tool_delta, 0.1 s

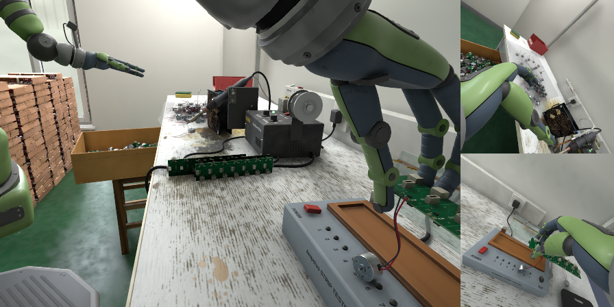R 131 110 208, 24 97 6, 95 -25 20, 32, tips 17 46 146, 24 93 146, 6 93 145. L -318 50 945, 96 29 -2, 2 -12 -99, 118, tips 15 27 141, 23 -110 144, 6 -110 144. Camera 246, 1 33 94, 100 -2 0

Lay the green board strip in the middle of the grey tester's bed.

R522499519501499500485t501513497i500493500m500489499 L500500500500500500500
